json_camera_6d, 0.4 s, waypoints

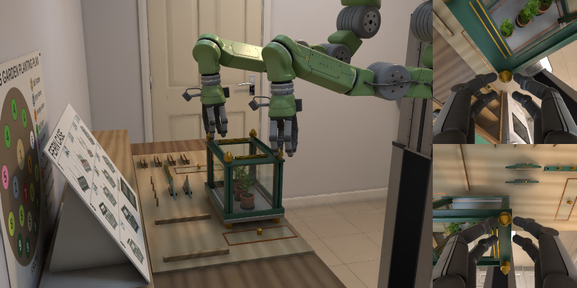R -2 -38 1322, 9 95 29, -25 -26 93, 27, tips 18 -21 147, 18 22 147, -18 21 147, -18 -21 147. L 184 14 1137, 9 97 24, 36 -26 90, 27, tips 19 21 147, 18 -21 147, -18 -21 146, -18 22 146. Base. Camera 550, -1 -96 -27
{"right": {"position": [-0.002, -0.038, 1.322], "rotation": [-0.964, 0.156, -0.214, -0.249, -0.260, 0.933], "gripper": 0.027, "thumb": [0.018, -0.021, 0.147], "index": [0.018, 0.022, 0.147], "middle": [-0.018, 0.021, 0.147], "ring": [-0.018, -0.021, 0.147]}, "left": {"position": [0.184, 0.014, 1.137], "rotation": [-0.930, -0.010, 0.367, 0.357, -0.259, 0.898], "gripper": 0.027, "thumb": [0.019, 0.021, 0.147], "index": [0.018, -0.021, 0.147], "middle": [-0.018, -0.021, 0.146], "ring": [-0.018, 0.022, 0.146]}, "base": [0.000, 0.000, 0.000]}

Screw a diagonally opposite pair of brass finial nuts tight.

{"right": {"position": [-0.006, -0.039, 1.330], "rotation": [-0.710, 0.278, -0.647, -0.701, -0.188, 0.688], "gripper": 0.027, "thumb": [0.018, -0.022, 0.146], "index": [0.018, 0.023, 0.147], "middle": [-0.018, 0.022, 0.147], "ring": [-0.018, -0.021, 0.146]}, "left": {"position": [0.186, 0.013, 1.147], "rotation": [-0.983, 0.134, -0.126, -0.158, -0.269, 0.950], "gripper": 0.027, "thumb": [0.019, 0.021, 0.147], "index": [0.018, -0.021, 0.147], "middle": [-0.018, -0.021, 0.146], "ring": [-0.018, 0.021, 0.146]}, "base": [0.000, 0.000, 0.000]}
